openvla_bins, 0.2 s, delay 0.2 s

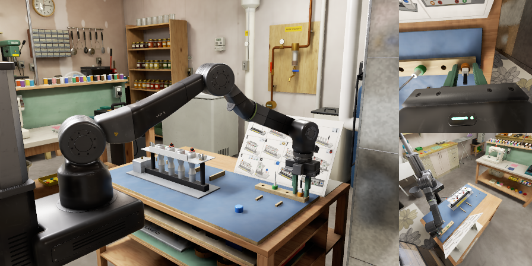R 364 212 1201, 2 97 22, 76 13 -63, 32. Base. Camera 524, -2 -97 -22

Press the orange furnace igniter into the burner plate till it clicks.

128 125 128 128 128 128 32 128 128 128
